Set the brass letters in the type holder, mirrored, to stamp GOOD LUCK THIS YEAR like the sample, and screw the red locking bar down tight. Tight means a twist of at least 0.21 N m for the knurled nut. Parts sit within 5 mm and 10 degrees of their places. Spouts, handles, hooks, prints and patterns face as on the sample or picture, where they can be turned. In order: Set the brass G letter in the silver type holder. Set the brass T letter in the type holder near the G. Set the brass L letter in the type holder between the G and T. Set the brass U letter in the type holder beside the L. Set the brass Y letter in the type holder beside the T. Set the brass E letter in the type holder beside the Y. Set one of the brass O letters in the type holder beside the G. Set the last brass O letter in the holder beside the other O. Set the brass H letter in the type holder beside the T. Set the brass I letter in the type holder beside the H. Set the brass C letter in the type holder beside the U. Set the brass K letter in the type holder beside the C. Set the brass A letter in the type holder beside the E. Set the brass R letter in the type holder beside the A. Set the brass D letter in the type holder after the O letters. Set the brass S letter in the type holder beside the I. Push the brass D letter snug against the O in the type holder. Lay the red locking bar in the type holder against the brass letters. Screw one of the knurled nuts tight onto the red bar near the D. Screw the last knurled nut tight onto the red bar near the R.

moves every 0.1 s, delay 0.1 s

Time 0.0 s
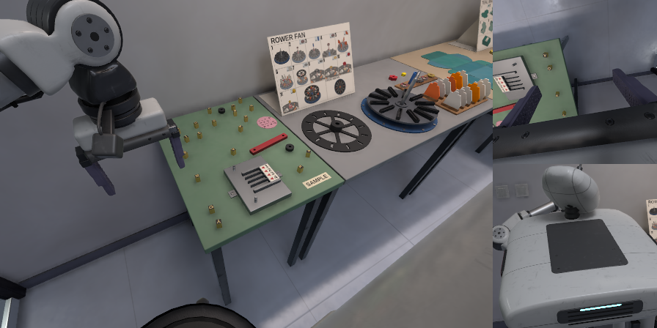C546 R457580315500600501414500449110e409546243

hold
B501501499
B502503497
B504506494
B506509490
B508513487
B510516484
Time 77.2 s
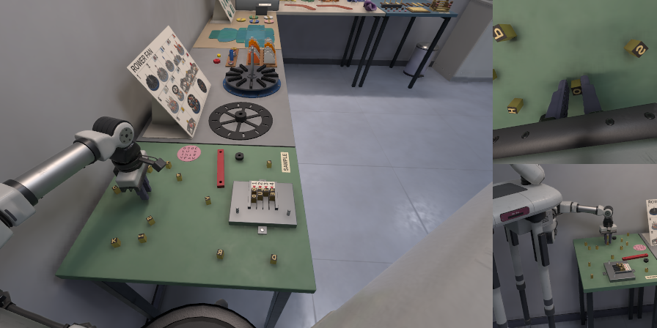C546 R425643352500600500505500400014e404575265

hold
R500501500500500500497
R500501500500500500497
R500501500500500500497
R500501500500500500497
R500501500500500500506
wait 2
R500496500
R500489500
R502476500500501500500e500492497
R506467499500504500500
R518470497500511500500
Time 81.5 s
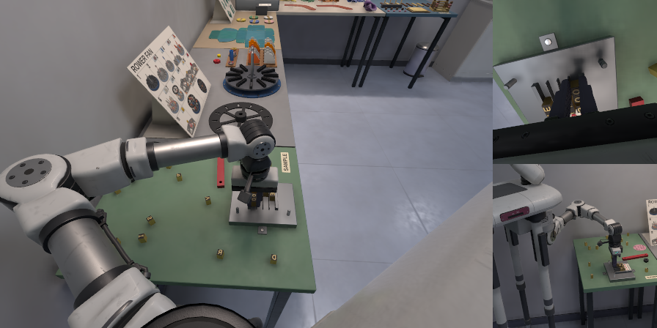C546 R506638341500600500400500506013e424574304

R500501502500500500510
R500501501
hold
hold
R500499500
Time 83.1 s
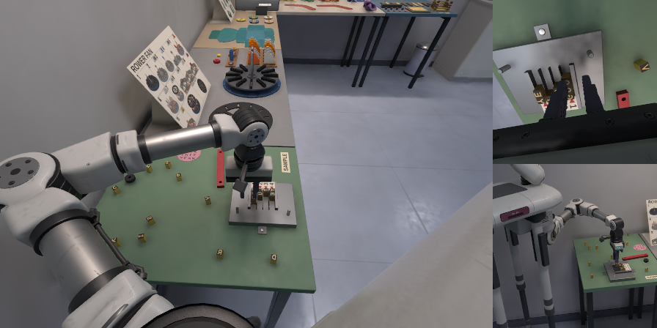C546 R498632346500600500400500493023e420572298

R441501525500473500500
R440501526500473500500
R439500526500473501500
R439500526500473501500
R439500526500472501500
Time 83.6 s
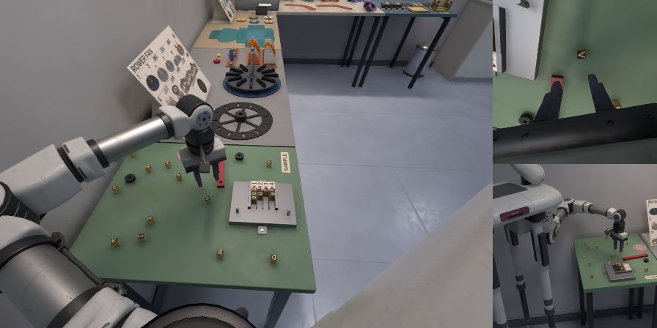C546 R466632359500600500416500446040e412572286

R439500527500472501500e497504495
R439501527500473501500
R441503526501474501500
R445505524501476501500
R453506521501479500500
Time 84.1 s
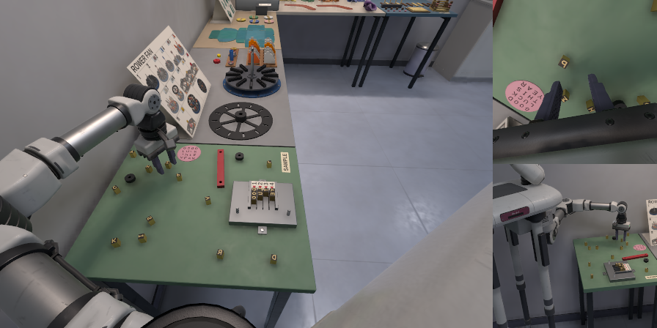C546 R433633373500600500453500412040e412574286

R469506515500485500500
R484504508500492501500
R495501504
hold
hold
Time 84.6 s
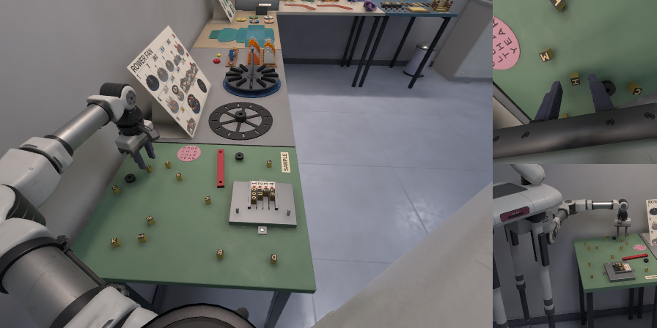C546 R421635379500600500471500404040e414575289

hold
hold
R500502500500500500482
R500505500
R500511500
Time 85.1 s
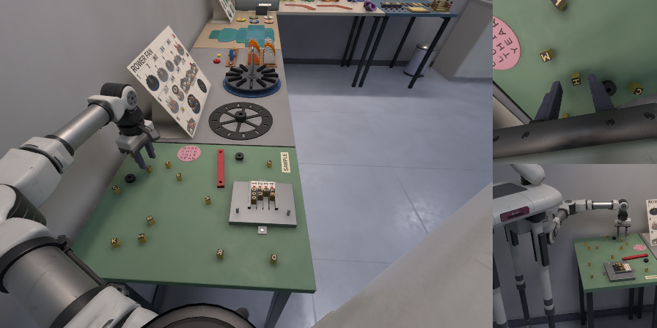C546 R421636379500600500471500404040e414575289

R501515500500499500500
R501515500
R500512500
R500507500
hold
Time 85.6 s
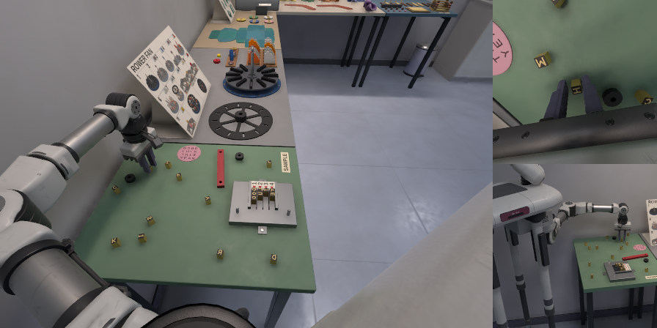C546 R421642379500600500472500404022e414579289

hold
R500500500500500500488
hold
R500501500
hold
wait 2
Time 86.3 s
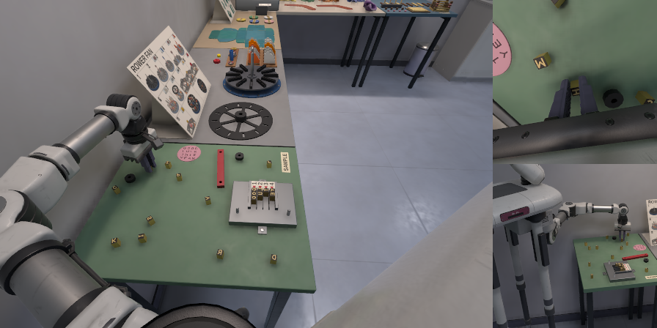C546 R421643379500600500472500404013e414579289

R500500500500500500497
R500500500500500500497
R500500500500500500497
R500500500500500500497
R500500500500500500506
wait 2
R500495500
R500488499
R501477499500501500500
R506469498500503500500
R519471493500508500500
R533479487500513500500
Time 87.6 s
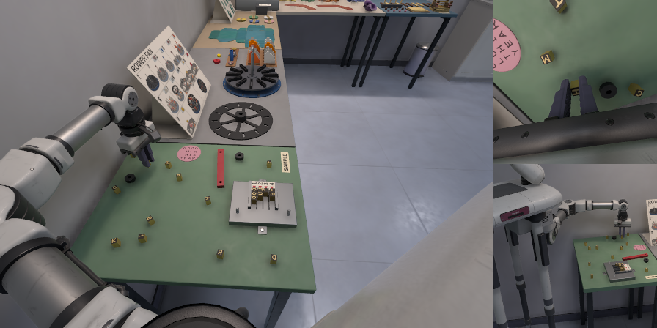C546 R423632378500600500468500405013e413573288

R547489482500519500500
R556496479500523499500
R560500477499524499500
R560501477499525499500
R561500477499525499500
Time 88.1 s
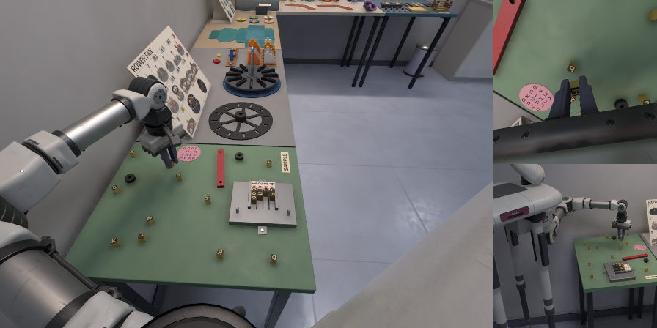C546 R451628367500600500435500424013e413570286

R561500477500525499500
R561500477500524500500
R560500477500524500500
R560500477499525499500
R560500477499525499500
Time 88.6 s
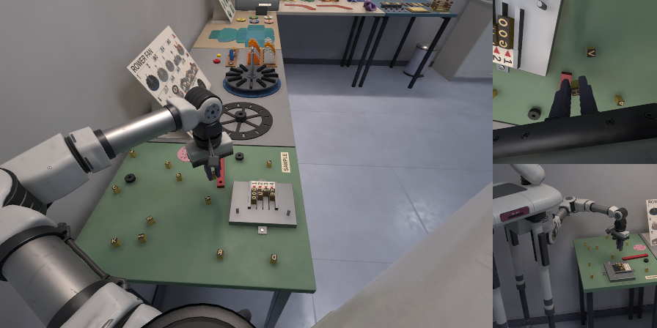C546 R484628355499600500408500462013e418569295

R559501478500524499500
R556502479500523500500
R545504483500518500500
R532505488500513499500
R517503494500507499500
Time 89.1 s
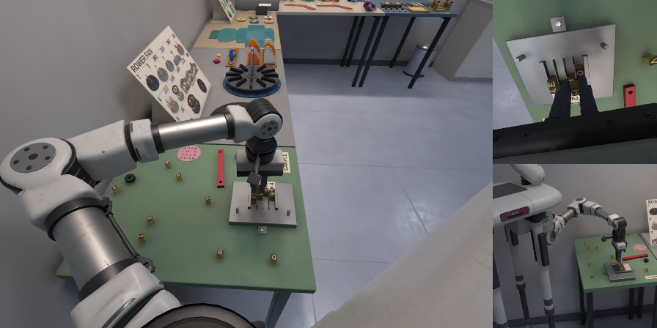C546 R512629344499600500400499501013e430570309

R506502498
hold
hold
hold
R500501499
R500504499
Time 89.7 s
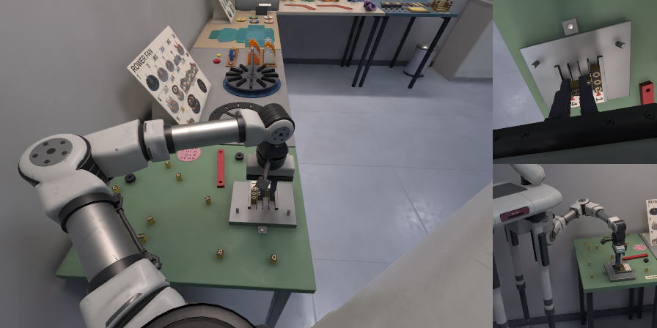C546 R515630343500600500400500505013e431570310

R500509499
R500512500
R500513500
R500513500
R500510500
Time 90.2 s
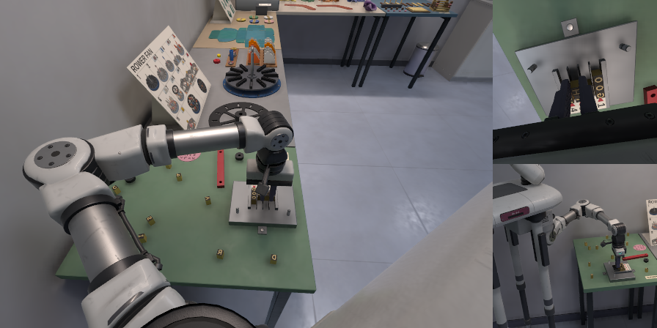C546 R515636343500600500400500505013e431573310

R500506500500500500510
hold
hold
hold
hold
